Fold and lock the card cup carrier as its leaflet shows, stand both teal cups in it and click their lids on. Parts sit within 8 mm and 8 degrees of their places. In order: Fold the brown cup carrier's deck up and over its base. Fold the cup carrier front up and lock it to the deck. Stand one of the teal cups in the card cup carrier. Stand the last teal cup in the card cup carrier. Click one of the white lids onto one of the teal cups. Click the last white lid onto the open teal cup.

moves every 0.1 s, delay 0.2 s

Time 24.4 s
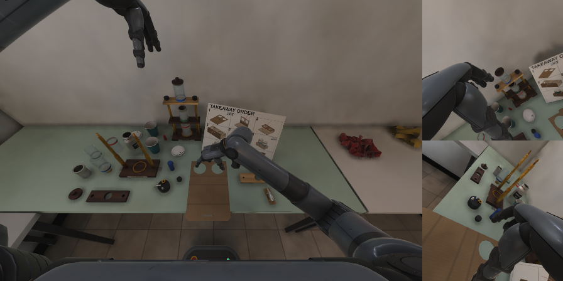C549 R503641336497600500402497520071t517487622i529605624m506544575r487540568e591609273 L463532356500600500500500400096t517513622i529394623m506393625r482393621e396529286 E500549

Lr503548451
Lr501522455
hold
hold
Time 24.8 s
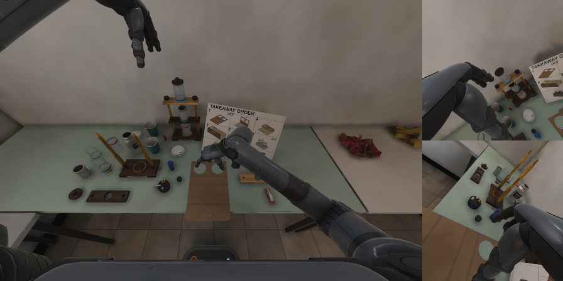C549 R503641336497600500402497520071t517487622i529605624m506544575r487540567e591609273 L463532356500600500500500400096t517513622i529394623m506393625r487455593e396529286 E500549

R500508508t500501500i500497501 L502513503498501500500t500499500i500501500m500501500r500500497
R499516517t500506502i499488502 L504527507496501500500t500494502i499506501m500507500
R498525526t500512502i499484499 L506542513493502500500t500488502i499511501m500512500
R497531533500501500500t500514501i499487497 L508551516491502499500t500486502i499514501m500512500
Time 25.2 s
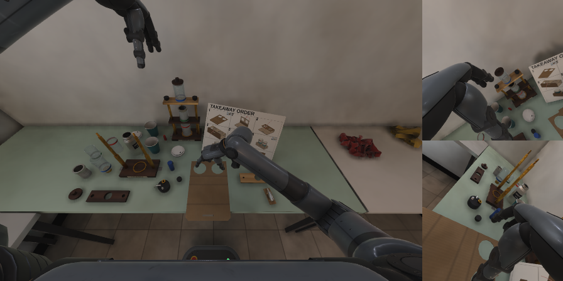C549 R503642338497600500402497520071t517487622i529604624m506544575r487540567e591609274 L464534356500600499499499400096t517513622i529394624m506393625r487460568e396530287 E500549

R498533534t500510499i499489490 L509556517491502499500t500489500i499512500m500512500
R498532531t500508495i499489486 L508556516491503499500t500491499i499511500m500512500
R499530522t500511487i500493490 L508555514491503499500t500492499i499511500m500512500e508517511
R500527512t500512485i500497493 L509555514491503499500t500488500i499512500m500512500
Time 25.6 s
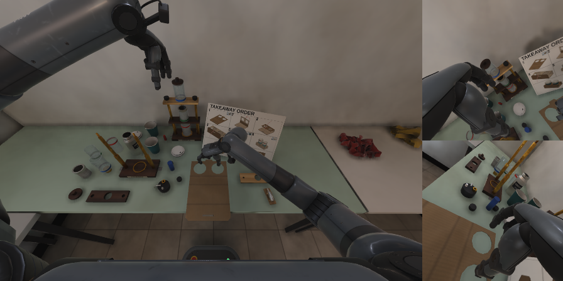C549 R502655350498600499402498521047t517502624i527586621m506544575r487540567e584608279 L467555362501599487496487401073t517498624i528410625m506407625r487459567e398537291 E500549

R500525504t500509495i500498499 L509554514492503500500t500488500i499512500m500512500
R500522502t500512501i499487495m500500497r500501498 L509556515492502500500t500489500i499507500m500511500
R500514501t500501497i500499499m500499500r500501500 L508556515492502499500t500491500i499505500m500505500
R500505500t501507495i500493498m500500499r500500499 L508556515491503499500t500502500i500502500m500501500
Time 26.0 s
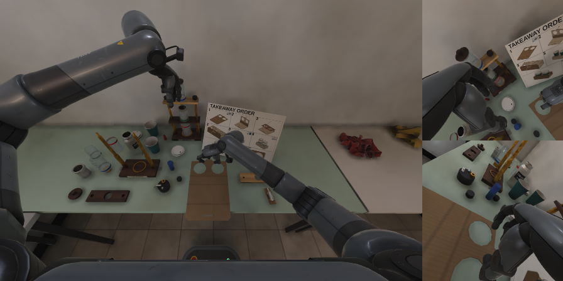C549 R502667356498600499402498521030t517515610i527578609m506544575r487540567e578608283 L471578368500596473491473404046t517486624i526424625m506422625r487459567e402545296 E500549

Rt500495496i501506502m500500501r500500501 L508555515491503499500t500490498i499508498m500506498r500500498
Rt500496498 L509554514492502499500t500499500i500502500m500502500r500500499e523519513
Rm500500501 L508548513494501500500t500493499i500504499m500503499
L506539510496501500500t502481495i499509498m500509497r500500498
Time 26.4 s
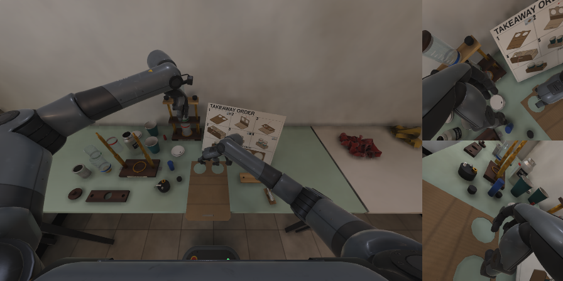C549 R502670356498600500402498521020t518521608i526571608m506544574r487540566e577609282 L474602374500592460487460409034t517480623i526430624m506429624r487459567e410556302 E500549

Rt500499500i500501500 L503523505498501500500t500500501i500498500m500499500r500500501
L501507502
Lm500494502
hold
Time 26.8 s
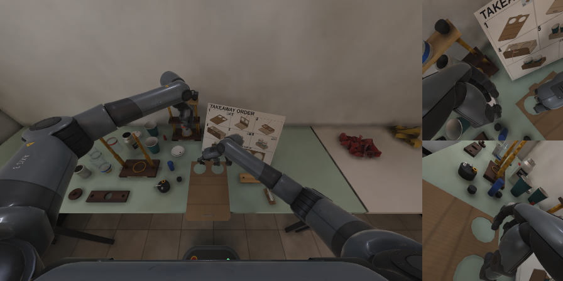C549 R502671356498600500402498521028t517516607i527576609m506544575r487541567e577609282 L477619378499588453486453413013t518466621i525437623m506436622r487459565e418562306 E500549

Lt500502500
hold
R500505500
R499514500
